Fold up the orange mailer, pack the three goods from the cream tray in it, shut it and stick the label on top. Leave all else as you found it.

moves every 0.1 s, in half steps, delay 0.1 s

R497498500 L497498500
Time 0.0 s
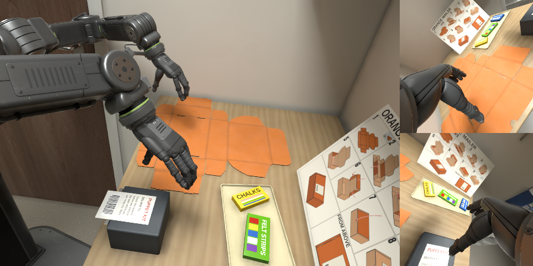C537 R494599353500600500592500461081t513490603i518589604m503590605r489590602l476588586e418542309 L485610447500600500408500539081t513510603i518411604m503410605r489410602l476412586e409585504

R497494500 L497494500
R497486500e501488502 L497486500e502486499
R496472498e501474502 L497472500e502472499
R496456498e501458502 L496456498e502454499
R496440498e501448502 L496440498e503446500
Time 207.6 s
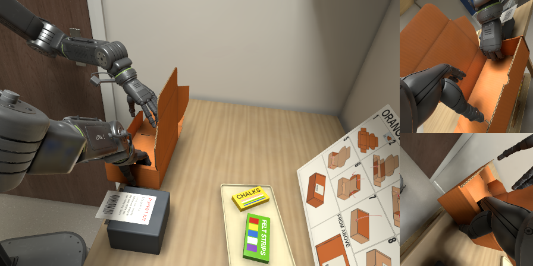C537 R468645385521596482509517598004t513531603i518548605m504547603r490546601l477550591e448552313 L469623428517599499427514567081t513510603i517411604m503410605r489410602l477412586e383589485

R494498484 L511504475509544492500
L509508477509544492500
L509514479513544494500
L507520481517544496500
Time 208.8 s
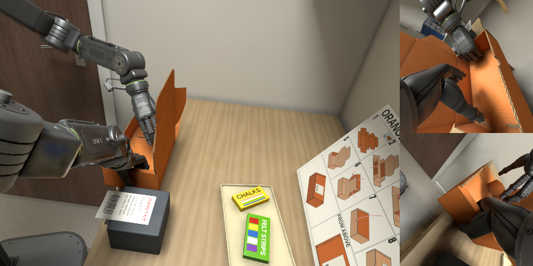C537 R467645383521596482507517598004t513531603i518548605m504547603r490546600l477550591e448551312 L473629422523597506468502595081t513510603i517411604m503410605r489410602l477412586e395584482

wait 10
L499526498500502500500
L502554499
L503578497500504500500
L503584497502504499500
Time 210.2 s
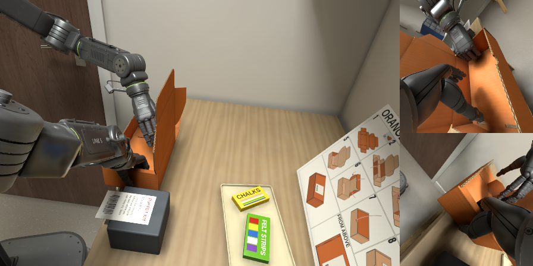C537 R467645383521596482507517598004t513531603i518548605m504547603r490546600l477550591e448551312 L473634422523597505469502595081t513510603i517411604m503410605r489410602l477412586e395585479

L502572499
L499554498
L497538500
L497530500
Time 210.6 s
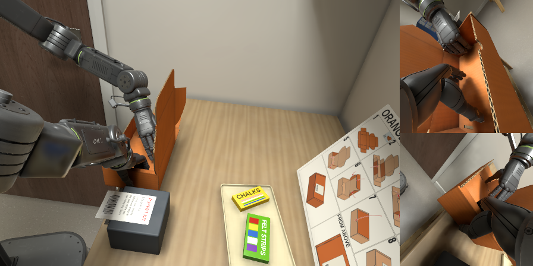C537 R467645383521596482507517598004t513531603i518548605m504547603r490546600l477550591e448551312 L474645421523597505471502596081t513510603i517411604m503410605r489410602l477412586e395588476

L497520500
R497498500 L496516501500502500500
Lt500499501
Li501500500
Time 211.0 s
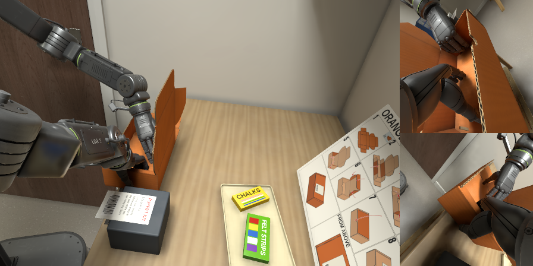C537 R467645383521596482507517598004t513532603i518548605m504548603r490546600l477550591e448551312 L473647421524597505471502596081t512511603i517411604m503411605r489410602l477412586e395588475

hold
hold
R500494500500500487500t496516493i499491496m500495498r500498499
R500492500502500475500t497512495i499493497m500497498r500499499 Lt501499500
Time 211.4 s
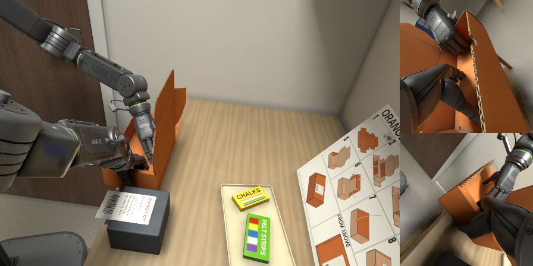C537 R467645383522596482507517598004t513532603i518549605m504548603r490546600l477550591e448552312 L473647421524597505471502596081t512511603i517411604m503411605r489410602l477412586e395588475

R502490499505502462500t497510496i499495498r500499500 Li502499500m501498501
R504488499505502456500t497507497i500496498m500497498r500499500 Lt501498500
R504488499507502455500t498506498i500496499m500498499r500499500
R506488501507502455500t498505498i500495498m500498499
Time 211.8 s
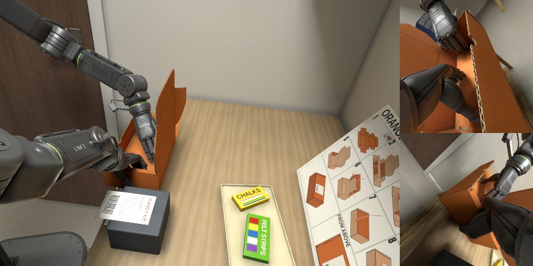C537 R468644383541590484511512599006t513531603i518550605m503549603r489548601l477550591e442560306 L474646421524597505471502596081t512511603i518410604m502410605r489410602l477412586e395588475

R506488501507502455500t498506498i499494498l500501500 Lt502497501m502499500
R504490499507502455500t499506498i499494499m500498500 Li501501500
R504490499507500455500i499495499r500499500 L497514503t502496501m503499500
R503492500505500456500e468538490 Lt502495501
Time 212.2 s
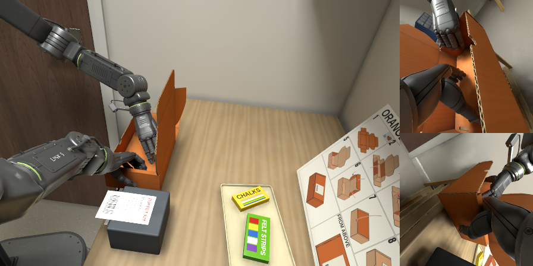C537 R469642383561578487514506599007t513530604i518549605m503549604r489548601l477550591e436568302 L474647421524597506471501596081t512511603i518410604m502410605r489410602l477412586e395588475

R503502500504500468500 Lt502494502i501501501
R501512502l500501500 Lt502495501i501502501
R500520500i500496499r500498499 Lm503501500
R500526500i500497499 Li501503501
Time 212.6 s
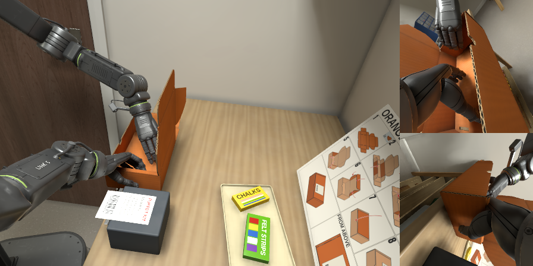C537 R470642383571570488515501599007t513529604i518548605m503548604r489548602l477551591e433572302 L474647421524597506471501596081t512510603i518410604m503408605r489410602l477412586e395588475

Lt503496501m502502500
R500524497t501508498m500500501r501500500
Lm501503501
Li501503501
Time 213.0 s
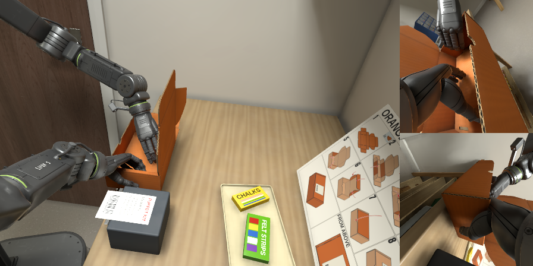C537 R470643384569571488515502599007t510528604i518547604m503548604r490548601l477551591e433572302 L473647421524597506471501596081t512510603i518410604m505409605r489410602l477412586e395588475

Rr500501500 L498514501t504496501m500503501
Lt504497500i500504501
L498514501498500501500m500504500
Lt505497500
Lt506496501i501506502
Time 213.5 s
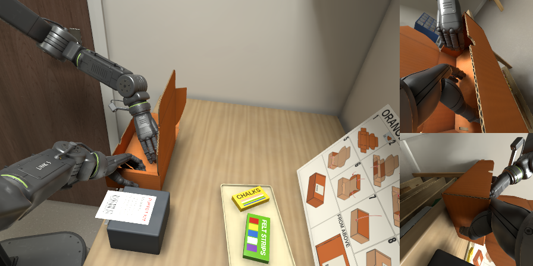C537 R470643383569571488516502599007t510528604i518547604m503548605r490549601l477551591e433572302 L473647421524597506471501596081t511510602i518411604m504410605r489410602l477412586e395588475

Li501508503m500503501
Li500509503
Li501508502m499502501
Lt507495502
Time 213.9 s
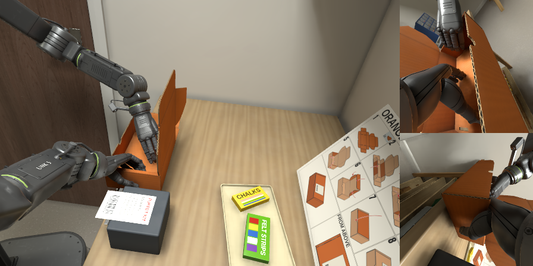C537 R470643383569571488516502599007t510528604i518547604m503548605r490549601l477551591e433572302 L473647421524597505471502596081t511511602i517412605m504411605r489410602l477412586e395588475

Li501506501
Li501508502
Lt507495501i500510502
Li500511503m499500500
Lt508495501i500512503
Li501513503
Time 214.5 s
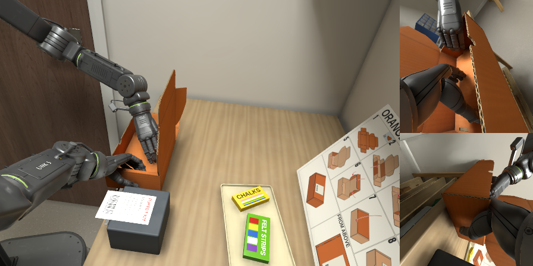C537 R470643383569571488516502599007t510528604i518547604m503548605r490549601l477551591e433572302 L473647421524597505471502596081t512511602i517412604m503412606r489410602l477412586e395588475

Li501512503m500499500
hold
hold
Lt508496501
Lm501499500
hold
Lt509496501
hold
hold
Lt508495501
hold
hold
hold
Lt507496501
hold
hold
Lt507495501
hold
Lt506495501
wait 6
Lt505495501
hold
hold
hold
hold
hold
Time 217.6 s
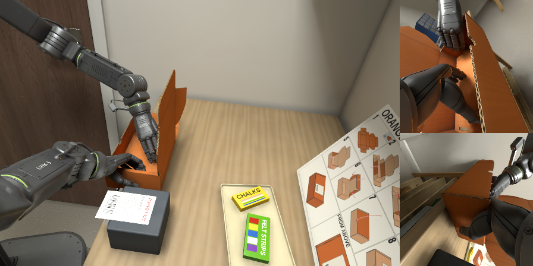C537 R470643384569571488516502599007t510528604i518547604m503548605r490549601l477551591e433572302 L473647421524597505471502596081t512511602i518413605m504410606r489410602l477412586e395588475

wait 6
R502514499t502505499
R502508499t500501500i500499500
R502504499t500499500i500501500m500501500r500501500l500501500 Lt505495501
R503496500499498496500t500498500i500502500m500502500r500502500l500502500
R503474500501498507500t500498500i500503500m500503500r500503500l500503500
R501450502501496520500t500498500i500504500m500504500r500504500l500504500
R497428505502496530500t501493500i500509500m500509500r500509500l500508500
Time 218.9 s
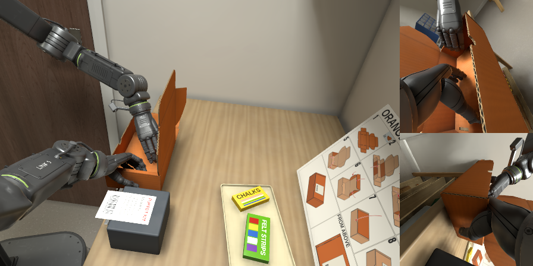C537 R470641384568572488515502599012t510526604i518549605m503550604r490551601l477554591e434569301 L474647421524597505471502596081t512511602i518413605m504410606r489410602l477412586e395588475

R492420506503498534500t502487500i500515501m500513501r500512501l500512501e535420486 L497510503t504495501
R487422513505500537500t502483500i500518501m500514501r500516501l500514501 L497488503
R483426520510504536500t501488500m500513500 L497460503
R474434532514508535500i500508500r500508500l500506499 L496426508497500505500
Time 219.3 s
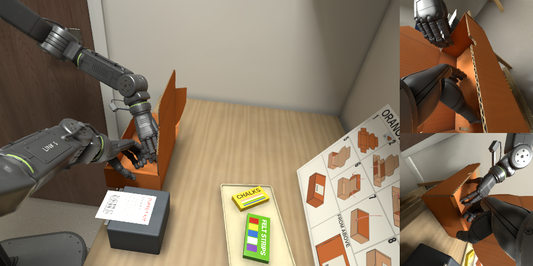C537 R469630385554583490514503599040t512512604i518566606m503564605r490565602l477568593e439558299 L474646421523597505471502596081t514508603i518418606m504410606r489410602l477412586e395588476

R468444537517510533500l500504499 L495398512492498509500t498502501i500498500
R472462529513510525500m500502500 L490388522489496515500i500489498
R483480517 L489392530484490518500t497503500i499488497
L491418539483480520500t498502500
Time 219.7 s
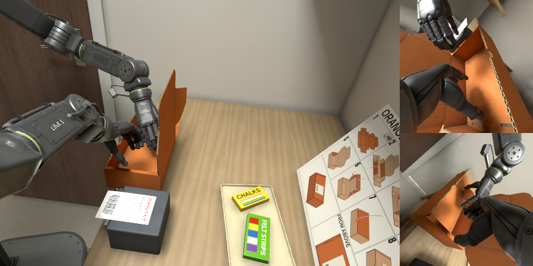C537 R465622390539592495519498598050t512508604i518571605m503571605r490571602l477573592e441554300 L473631423519598502470504595081t514509604i518417606m504410606r489410602l477412586e395583482

L493446545480470519500
L493470548480462517500
L491482549480458517500
L490484550482456515500
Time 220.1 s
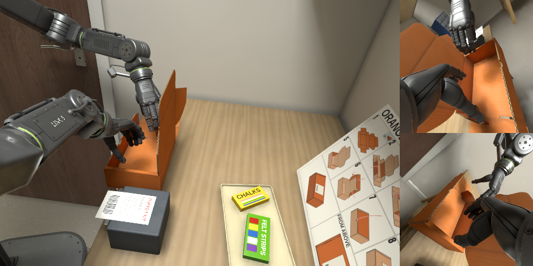C537 R464621390538593495519498598050t512508604i518571605m503571605r490571602l477573592e441554300 L472623430509599493454510588081t512511603i517411604m504410606r489410602l477412586e391581487

L490486550482456515500
L490486550482456515500
L493486550482456515500
L493486550482456515500
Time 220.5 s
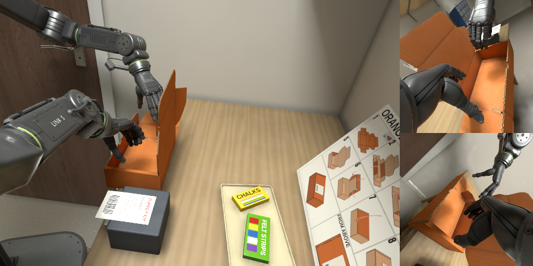C537 R464621390538593495519498598050t512508604i518571605m503571605r490571602l477573592e441554300 L470620437503599485434514573081t512511603i517411604m504410606r489410602l477412586e385581491

L493486550482456515500
L490486550482456515500
L490488547483458514500
L491492533488470510500
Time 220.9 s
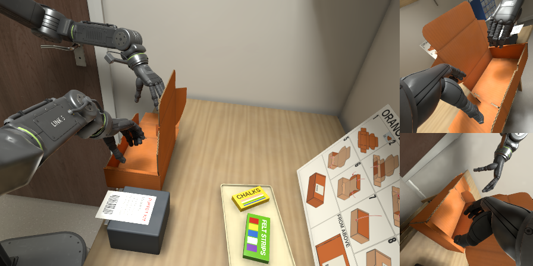C537 R464622390538593495519498598050t512508604i518571605m503571605r490571602l477573592e441554300 L469618445500597475417514554081t512511603i517411604m504410606r489410602l477412586e380580495

hold
L498498507
hold
hold
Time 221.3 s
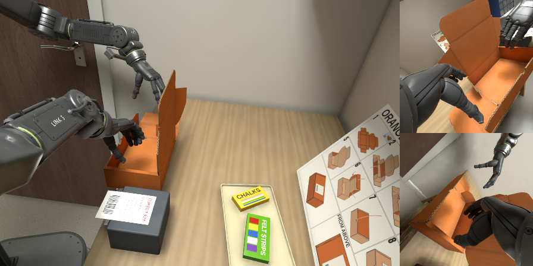C537 R464622390538593495519498598050t512508604i518571605m503571605r490571602l477573592e441554300 L468617449499596471411513544081t512511603i517411604m504410606r489410602l477412586e378580496

hold
R496500501 L497498500
R494500502 L493498501 B501499500
R491500505 L490498503 B503497500
R488500505 L488500505 B504496500
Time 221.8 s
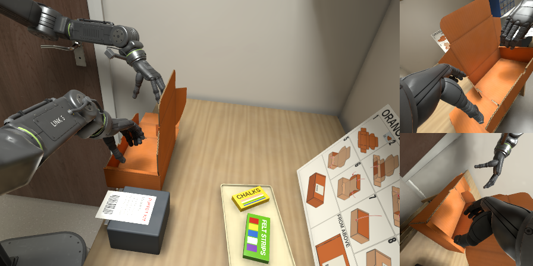C537 R464622390538593495519498598050t512508604i518571605m503571605r490571602l477573592e442554300 L468617449499596471411513544081t512511603i517411604m504410606r489410602l477412586e378580496

R485500507 L484500506 B506495500
R479500510 L479500510 B507494500
R475498513 L473500512 B508492500
R472498513 L472500513 B509492500
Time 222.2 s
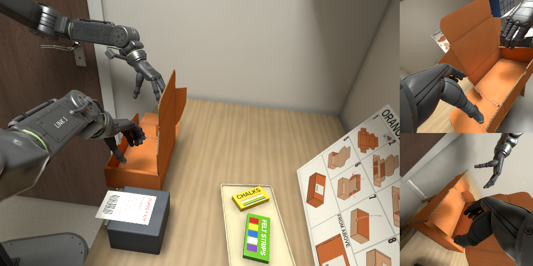C537 R465622390538593495519498598050t512508604i518571605m503571605r490571602l477573592e445556299 L469617448499596471411513544081t512511603i517411604m504410606r489410602l477412586e378579496

R468498514 L468498514 B510491500
R466500515 L466498518 B511490500
R464500520 L464498520 B512489500
R463498521 L461500519e468480524 B512489500
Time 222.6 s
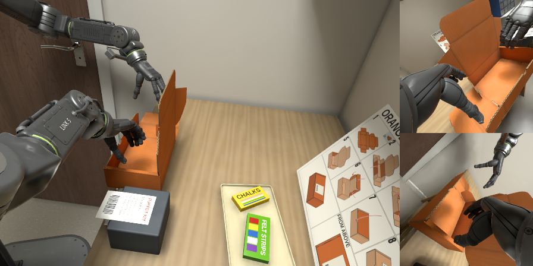C537 R465622390538593495519498598050t512508604i518571605m503571605r490571602l477573592e450558298 L469617448500596471411513544081t512511603i517411604m504410606r489410602l477412586e379578496

R461500522 L461500519 B512489500
R458500522e506514523 L460500521 B513488500
R457498520 L458498522 B513488500
R461498519 L460498521 B513488500
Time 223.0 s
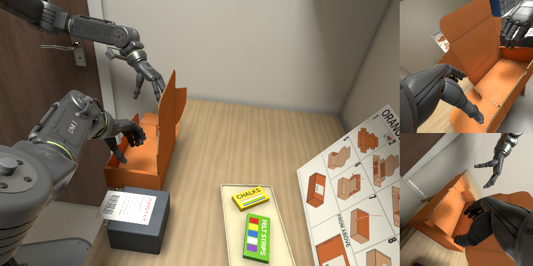C537 R465622390538592495519498598050t512508604i518571605m503571605r490571602l477573592e457561298 L469617448500596471411513544081t512511603i517411604m504410606r489410602l477412586e379574496

R461500519 L461500519 B512489500
R461500519 L461498519 B512490500
R463500518 L464498520 B511490500
R466498518 L466500518 B510491500
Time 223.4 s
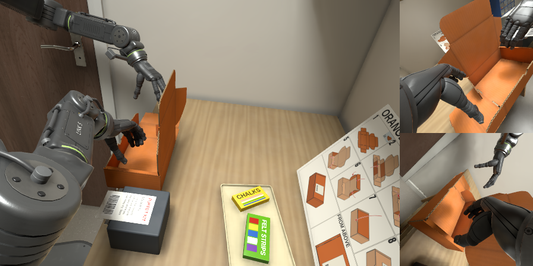C537 R465622390538593495519498598050t512508604i518571605m503571605r490571602l477573592e463564298 L469617448500596471411513544081t512511603i517411604m504410606r489410602l477412586e379570496

R469498516 L470500514 B509492500
R472498513 L473498512 B508493500
R476498512 L476498512 B507493500
R481500508 L479498510 B505495500
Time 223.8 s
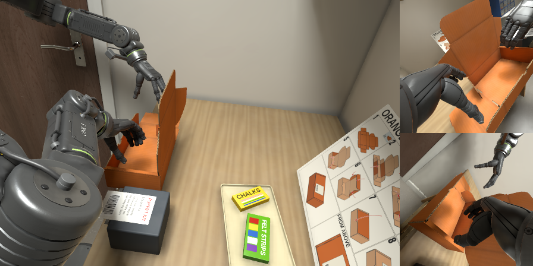C537 R465622390538593495519498598050t512508604i518571605m503571605r490571602l477573592e467566299 L469617448500596471411513544081t512511603i517411604m504410606r489410602l477412586e379567495

R484500506 L484498506 B504496500
R488500505 L487498503
hold
hold
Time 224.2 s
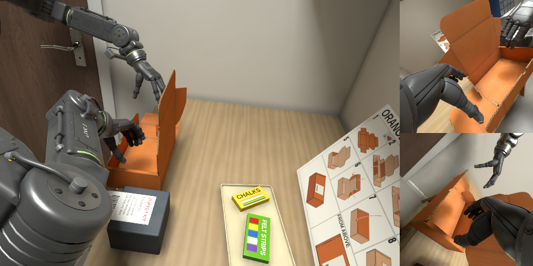C537 R464622390538593495519498598050t512508604i518571605m503571605r490571602l477573592e468567300 L468617448499596471411513544081t512511603i517411604m504410606r489410602l477412586e379565495

hold
hold
hold
R512520527500496500500t501498500i500502500m500502500r500503500l500502500 L489512515494488499500
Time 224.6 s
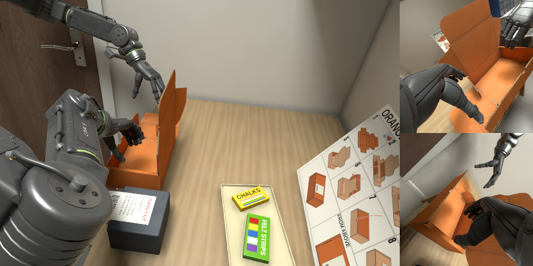C537 R464622391538593495519498598050t512508604i518571605m503571605r490571602l477573592e468567300 L468617449499596471411513544081t512511603i517411604m504410606r489410602l477412586e379565495

R524542553498494501500t501492500i500508500m500508500r500508500l500506499 L474524532487476500500
R530564574498490501500t500487500i500513500m500513500r500513500l500510497 L464536548482466500500
R530576574t500484499i499513500m500516500r500515500l500511495 L461542553480464501500
R521590550500494500500m500512500r500510500 L465554545480466498500
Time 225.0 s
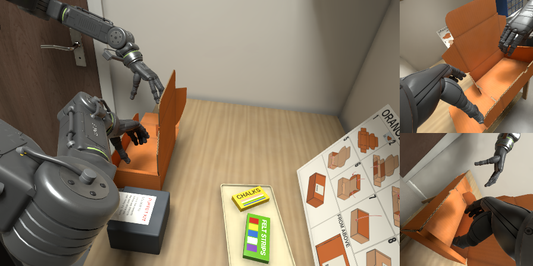C537 R468628398537593495516499599069t512499605i518581606m503580605r490580602l477581590e469571309 L465621453503593465407516533081t512511603i517411604m504410606r489410602l477412586e373561497

R511600525i500506499r500506500l500506497e480542535 L470568533482470497500
R502588506r500503500 L477588514482474491500
R499566498t500499500 L486600502484480490500
R497546497 L491580495488486492500
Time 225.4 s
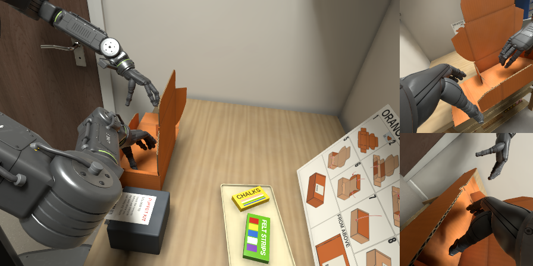C537 R470643404537593495514499599081t513490603i518588605m503589605r490589602l477587586e466577313 L461632458512589456403521515081t512511603i517411604m504410606r489410602l477412586e367569492

R499534498 L493548495
R499522498
hold
hold
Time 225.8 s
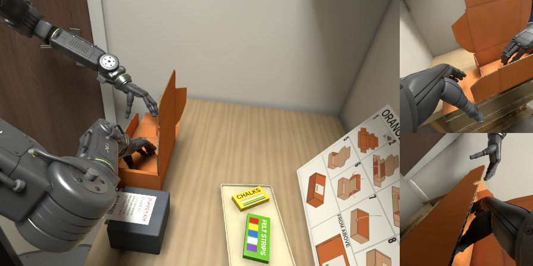C537 R469647404537593497514498599081t511489603i516588604m503590605r490590602l477588586e464579314 L460640457517586453403524510081t512511603i517411604m504410606r489410602l477412586e365575487

Ri503502500
Rt503501501
hold
Rt504502501i504502500
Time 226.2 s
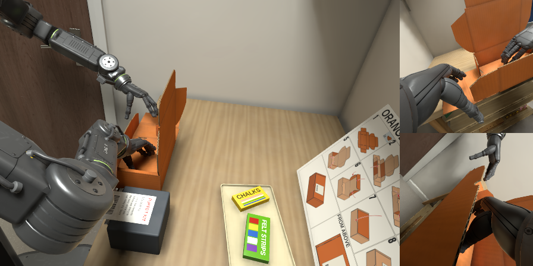C537 R469647404537593497514497599081t511489603i515589604m503590605r490590602l477588586e464579314 L460640457517587453403524510081t512511603i517411604m504410606r489410602l477412586e365575488

hold
Rt505502501i505501500 L503498500
Ri505501500
hold
Rt505503501i505501500
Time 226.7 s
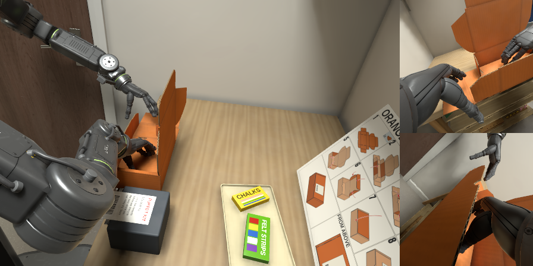C537 R469647404537593497514498599081t511488603i516589604m503590605r490590602l477588586e464579314 L461640458517587453403524510081t512511603i517411604m504410606r489410602l477412586e366575488

Rt505503501i505501500
Rt506503501
Rt506504502i506500500
R500512497 L505502491496502495500
L512508477491504489500
L521510469488504486500
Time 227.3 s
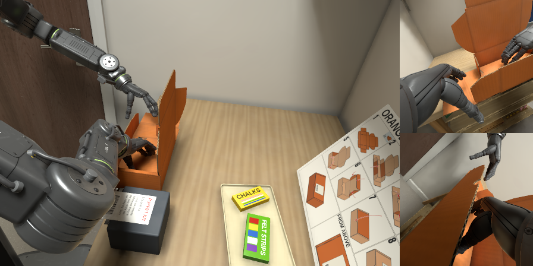C537 R470647404538593497514498599081t512488603i517590604m503590605r490590602l477588586e464579314 L461640457517586452404525510081t512511603i517411604m504410606r489410602l477412586e366577486

Rt506505502 L529508473491502492500
L536504480
L538502486498500501500
L538502489500500503500
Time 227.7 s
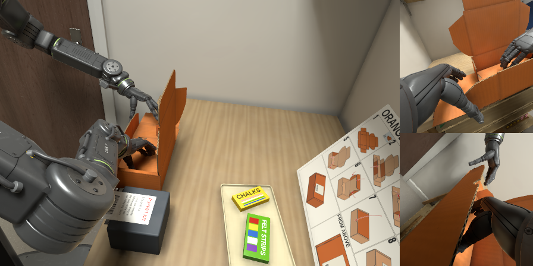C537 R470647404538593497514498599081t512489603i517590604m503590605r490590602l477588586e464579314 L466641453520583448405530510081t512511603i517411604m504410606r489410602l477412586e369583482

Ri505499501 L538500489501500504500
Rt506505502 L530500493
Ri506498501 L520498496
hold
